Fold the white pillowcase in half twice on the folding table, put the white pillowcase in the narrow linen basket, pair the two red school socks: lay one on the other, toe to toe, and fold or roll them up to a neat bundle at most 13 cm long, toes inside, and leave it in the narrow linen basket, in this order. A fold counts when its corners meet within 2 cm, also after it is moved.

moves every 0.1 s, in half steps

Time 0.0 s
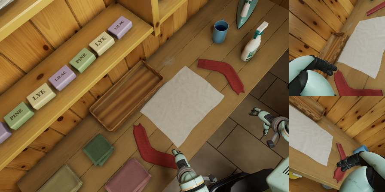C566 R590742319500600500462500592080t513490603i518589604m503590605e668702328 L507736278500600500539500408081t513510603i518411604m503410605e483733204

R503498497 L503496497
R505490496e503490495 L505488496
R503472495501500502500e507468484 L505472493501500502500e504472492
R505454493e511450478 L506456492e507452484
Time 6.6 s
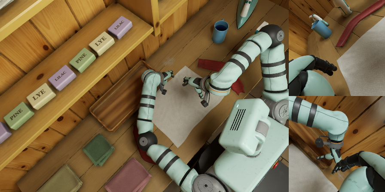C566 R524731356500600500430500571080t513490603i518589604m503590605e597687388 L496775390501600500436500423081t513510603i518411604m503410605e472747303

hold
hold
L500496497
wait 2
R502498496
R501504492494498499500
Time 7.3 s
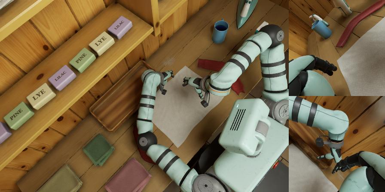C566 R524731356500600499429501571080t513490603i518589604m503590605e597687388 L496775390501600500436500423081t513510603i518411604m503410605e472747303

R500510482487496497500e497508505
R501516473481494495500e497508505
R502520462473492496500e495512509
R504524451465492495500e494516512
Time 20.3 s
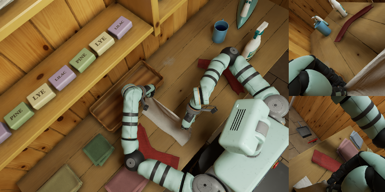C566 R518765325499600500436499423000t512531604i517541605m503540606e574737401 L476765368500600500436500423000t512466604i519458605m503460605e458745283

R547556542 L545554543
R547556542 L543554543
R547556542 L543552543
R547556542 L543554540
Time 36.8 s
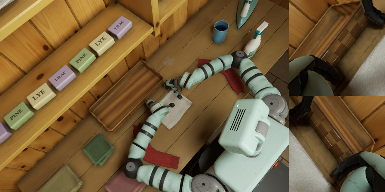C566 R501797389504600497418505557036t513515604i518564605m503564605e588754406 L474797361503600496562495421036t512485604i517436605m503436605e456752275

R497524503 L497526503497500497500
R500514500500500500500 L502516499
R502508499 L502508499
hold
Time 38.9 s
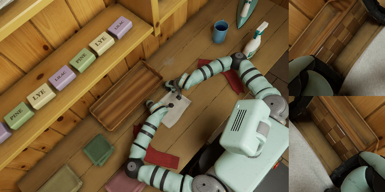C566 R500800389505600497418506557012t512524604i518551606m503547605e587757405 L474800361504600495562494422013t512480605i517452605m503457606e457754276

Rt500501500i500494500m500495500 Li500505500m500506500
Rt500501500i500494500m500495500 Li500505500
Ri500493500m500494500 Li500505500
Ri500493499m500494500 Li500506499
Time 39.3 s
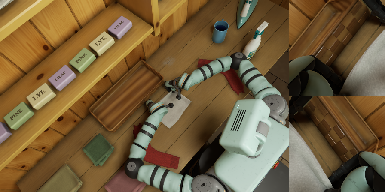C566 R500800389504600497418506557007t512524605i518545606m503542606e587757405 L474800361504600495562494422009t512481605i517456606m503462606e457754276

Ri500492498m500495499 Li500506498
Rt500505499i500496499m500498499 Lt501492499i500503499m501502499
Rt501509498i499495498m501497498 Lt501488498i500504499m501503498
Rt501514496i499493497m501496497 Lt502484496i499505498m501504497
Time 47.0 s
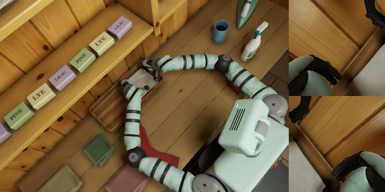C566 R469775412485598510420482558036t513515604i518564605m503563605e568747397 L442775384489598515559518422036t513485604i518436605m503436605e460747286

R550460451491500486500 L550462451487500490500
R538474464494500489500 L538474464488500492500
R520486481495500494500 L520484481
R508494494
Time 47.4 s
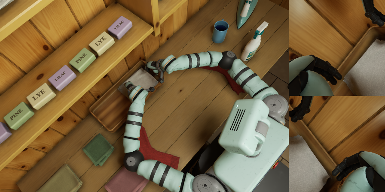C566 R476770405491599506419489558036t513515604i518564605m503563605e571744400 L448770377493599508560511421036t513485604i518436605m503436605e458743282

hold
hold
R507498477500496500500 L504498489500504500500t500497500i500503500m500503500
R512500451499492498500 L505500478500508500500t500496500i500502500m500501500
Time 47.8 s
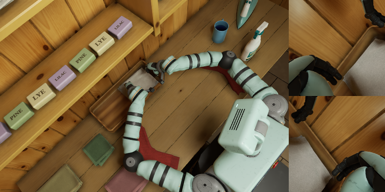C566 R476771402491599506418490557036t513515604i518564605m503563605e572744400 L448771376494599508558510419034t513484604i518438605m503437605e457743281

R517502426500488497500 L505502468499510498500t500498500m500502500
R521502408500484497500 L505502462497514500500t500497500i500502500
R523504401499482498500 L507504461497516500500t500501500i500501500
R524504400497482497500 L507504461496514498500
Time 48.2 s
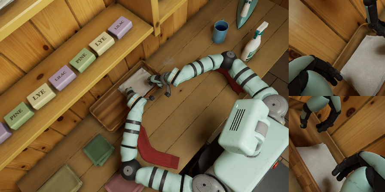C566 R481772382492600505412491546036t513515604i518564605m503563605e572745400 L450772368495600507550509414030t513482604i518439605m503438605e454744273

R524504400499482496500 L506504459496514498500t500501500
R524504400499482496500 L506504459499514498500
R523504401497482497500 L507504461499514498500
R523504401497482497500 L508504460496516498500e494496464
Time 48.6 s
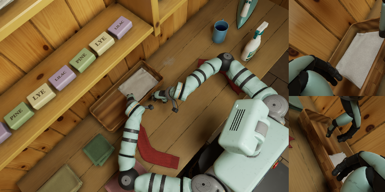C566 R485774360494600503406493534036t513515604i518564605m503563605e568744398 L451774359496600506540507408031t513483604i518439605m503439605e452745264

R524504400497482497500 L508504460496516498500
R524506400499484498500 L507504461497514500500
R523508401499484498500 L507508461497514500500
R524512403499482496500 L507514461497514500500
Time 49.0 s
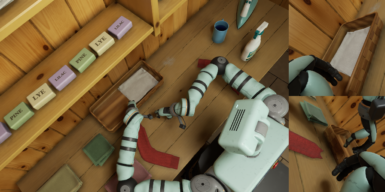C566 R490776338495600502402495522036t513515604i518564605m503563605e561743392 L452776350497600504529505404031t513483604i518439605m503439605e451744254

R524516403499482496500 L507516461499514498500
R523518404499482498500 L507518461496514498500
R522520407499484498500 L508522462496514498500
R524524406497484497500 L508524465499514498500
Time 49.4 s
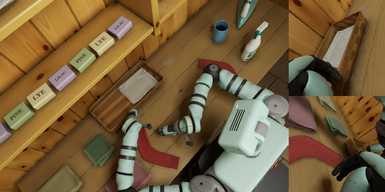C566 R495781317497600502400497509036t513515604i518564605m503563605e552744383 L453781342499600503518503402031t513483604i518439605m503439605e452746246

R524526406497482497500 L507526464497514500500
R522528407499482498500 L507526461497514500500
R524528406499484498500 L508526462497514500500
R525526410499484498500 L508526465497514500500
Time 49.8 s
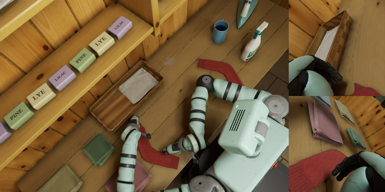C566 R499788295499600501400499496036t513515604i518564605m503563605e543746370 L454788333499600501507501400031t513483604i518439605m503439605e453747237

R519520428499486498500e481524451 L506522472497512500500
R514512450499490498500e488522466 L506514479499508498500
R508506475 L504506489499504498500
R505500493
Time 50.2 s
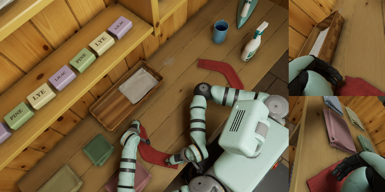C566 R501791286500600501401500490036t513515604i518564605m503563605e540750362 L454791329500600500502500400031t513483604i518439605m503439605e454748233

hold
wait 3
R503498500
hold
hold
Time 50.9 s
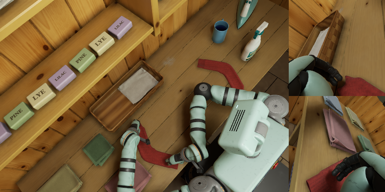C566 R501791286500600500401500490036t513515604i518564605m503563605e540750362 L454791330500600500502500400031t513483604i518439605m503439605e454748233

R501510502500500503500 L504508502
R500524500499500506500 L503524503
R500532500499500506500 L501532502
R500536500498502504500 L501534502500502500500
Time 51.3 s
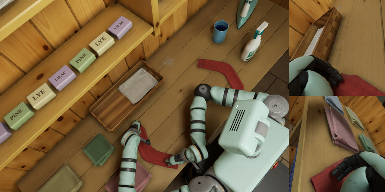C566 R501797286497600500401497490036t513515604i518564605m503563605e540754362 L454797330500600500502500400031t513483604i518439605m503439605e454751234

R502526499 L501526502
R503514500 L503516500
R503506500
hold
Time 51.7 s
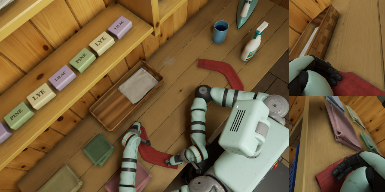C566 R501800286496600499401496491035t512515604i518564605m503563605e541757362 L454800330500600500501500400031t512483604i518439605m503439605e454753234

Li500499500
Rt500502501i500497500m500497500 Lt500498500i500502500m500502500
Rt500505500i500495500m500495500 Lt500495500i500504500m500505500
Rm500495500
Rt500505500i500495500m500495500 Li500505500m500505500
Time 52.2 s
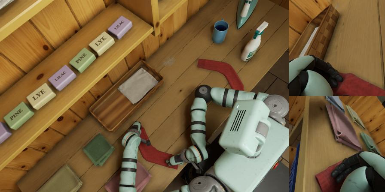C566 R501800286496600499401496491030t512517604i518559605m503559605e541757362 L454800330500600500501500400024t512480604i518443605m503443605e454753234

Ri500495500m500495500 Lt500496500i500505500m500505500
Rt500505500i500495500m500495500 Lt500496500
Rt500505500i500495500m500495500 Lt500495500i500505500m500505500
Rt500505500i500495500m500495500 Lt500495500i500505500m500505500
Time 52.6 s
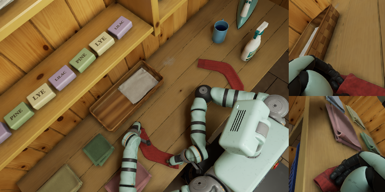C566 R501800286496600499401496491022t512519605i518554606m503554605e541757362 L454800330500600500501500400016t512476605i518448605m503448605e454753234

Rt501506500i500494500m500495500 Lt500495500i500505500m500505500
Rt501506500i500494500m500495500 Lt500495500i500505500m500505500
Rt500507500i500494500m500495500 Lt500494500i500505500m500505500
Rt500507500i500494500m500495500 Lt500494500i500505500m500505500
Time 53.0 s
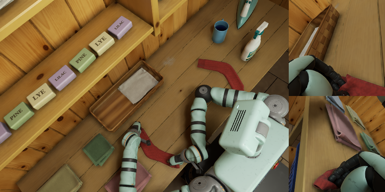C566 R501800286496600499401496491012t512523605i518548606m503548605e541757362 L454800330500600500501500400006t512473605i518454606m503454605e454753234

Rt500508500i500493500m500495500 Lt500493500i500506500m500505500
Rt500508499i500493499m500494500 Lt500492499i500506499m500505500
Rt500508499i500493498m500494500 Lt500496499i500506499m500505500
Rt500508499m500500499 Lt501489497i499505498m501502499
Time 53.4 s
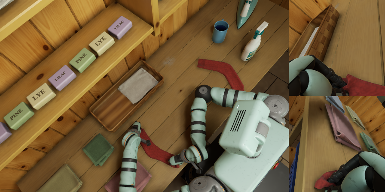C566 R501800286496600499401496491001t512528605i518542605m503543606e541757362 L454800330500600500501500400000t512471606i518458606m503459606e454753234

Rt500506499i500497499m500499499 Lt502475490i498514494m501506496
Rt502516494i498489495m501494497 Lt504464482i497521489m501510494
Rt503528487i497481491m501489495 Lt505461478i497523487m501511493
Rt505536480i496475486m501486493 Lt505461478m501511493
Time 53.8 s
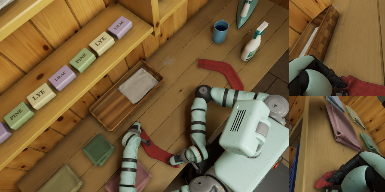C566 R501800286496600499401496491000t512529605i518541605m504543605e541757362 L454800330500600500501500400000t512470605i518459605m504459605e454753234

hold
hold
R503500500 Lt506462479
R501494502 L502494499
R501486502m501487493 L502484499
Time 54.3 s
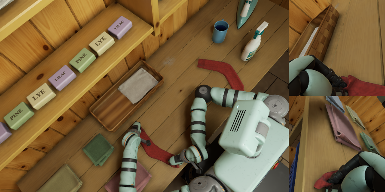C566 R501800286496600500401496491000t512529605i518541605m504542605e541756362 L454800330500600500501500400000t512469605i518458605m503460604e454753234

R500472503500500497500t505537480 L504470499
R500462503501500494500 L507462496
R501468502i496476486 L507468496
R501476502500500497500 L506476498
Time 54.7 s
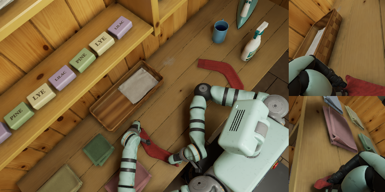C566 R500794287499600500400499491000t512529605i518541605m503542606e540752362 L455794330500600500501500400000t512469605i518458606m503460604e454749233

R501486502
hold
hold
L503496500
hold
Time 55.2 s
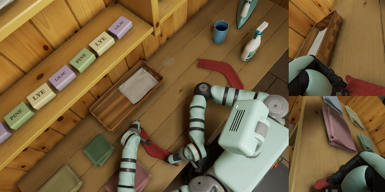C566 R500793287500600500400500491000t512529605i518541605m503542606e540751362 L455793330500600500501500400000t512469605i518458606m503460604e454749233

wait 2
L503498503
hold
L503496500
hold
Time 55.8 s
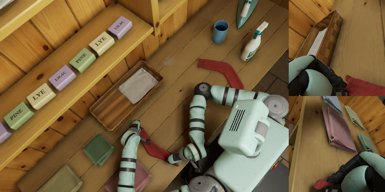C566 R500793287500600500400500491000t512529605i518541605m503542606e540751362 L455793330500600500501500400000t512469605i518458606m503460604e454749233

hold
R516490513500496500500 L508490504500494500500
R531484532500492500500 L512484508501490502500
R544480554500486500500 L520478515501484502500
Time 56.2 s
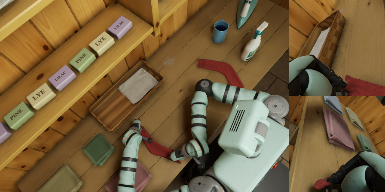C566 R504791292500600500401500486000t512529605i518541605m503542606e542750367 L456791331500600501507501400000t512469605i518458606m503460604e454748234

R553478571500482500500 L524478519500478500500
R551482582500478500500 L525482521500474500500
R550488586502478499500e577520592 L524486519500474500500
R549490589502478499500 L522488518500474500500
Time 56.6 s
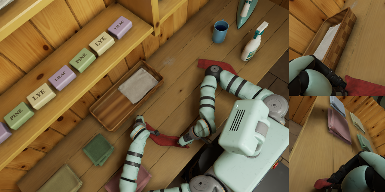C566 R515788310500600500405499470000t513529605i518541605m503542606e555752386 L461787336500600501526501403000t512469605i518458605m503460604e452747239

R549490589502476499500 L525488518500474500500
R551490590502476499500 L530490517500472500500
R551490590500476500500 L534490516500472500500
R549492589500476500500e625510553 L540492514498472501500
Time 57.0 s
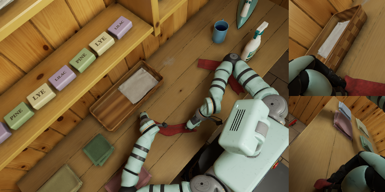C566 R526786330499600500412499453000t513529605i518541605m503542606e580754403 L467786339500600500546501411000t512469605i518458605m503460604e452747247

R549494589502476499500e625506540 L547494513498470501500
R549496589502476499500 L551494512500470500500
R551496588502474499500 L556496509500470500500
R551498588500474500500 L563498505500468500500
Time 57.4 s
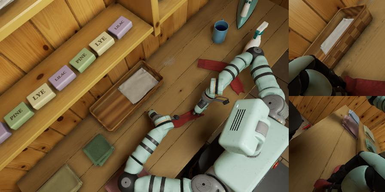C566 R537785350499600500422500437000t513529605i518541605m503542606e607753409 L479786342499600500565501424000t512469605i518458605m503460604e452745260

R552500589500474500500 L571498504500466497500
R552500589502472499500 L578498504500466497500
R551500588502472499500 L579500502500468500500m502511494
R551502588499472498500 L577500502500468500500
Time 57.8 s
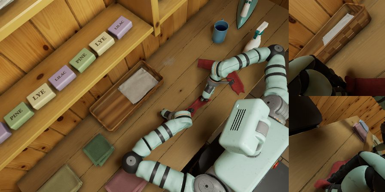C566 R548786369499600500437499422000t513529605i518541605m503542606e629749408 L496786343499600500582501443000t512469605i518458605m503460605e457737279

R547504586500474497500 L571504504500468500500
R525516575502480499500 L541516513500476500500
R501530561502488499500 L509528524500486500500
R481538549 L483538530500494497500
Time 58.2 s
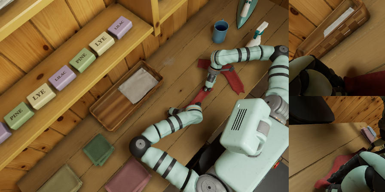C566 R552791385500600499447499415000t513529605i518541605m503542606e635749406 L503791347499600500590501456000t512469605i518458605m503459605e465732294

R473538540 L471540531e492564496
R477530529 L475530526e492556494
R485520520 L481520518
R494508508501500502500 L491508508
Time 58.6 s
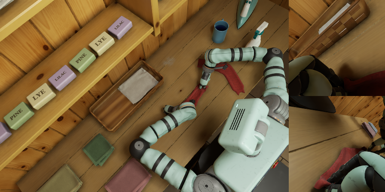C566 R547798392500600499448500415000t513529605i518541605m503542606e630755407 L498798353500600500590500456000t512469605i518458605m503459605e464742294

R498500501
hold
hold
L499498498
